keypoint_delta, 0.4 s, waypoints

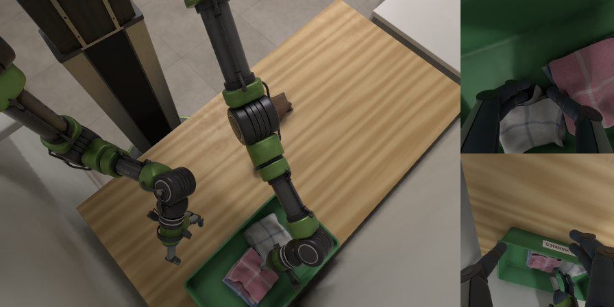R -117 836 30, 16 96 -22, 42 14 90, 100, tips 0 -58 146, 12 58 146, -12 58 146. L 153 946 -25, 4 100 -6, -93 2 -35, 28, tips 0 24 145, 12 -19 146, -12 -22 146. Base. Camera 1750, 1 94 33, 100 -1 0

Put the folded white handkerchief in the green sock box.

R500500500498500496502501504t500500500i500500500m500500500 L508474501496501498505500502t500502500i500496500m500497500 B500500500
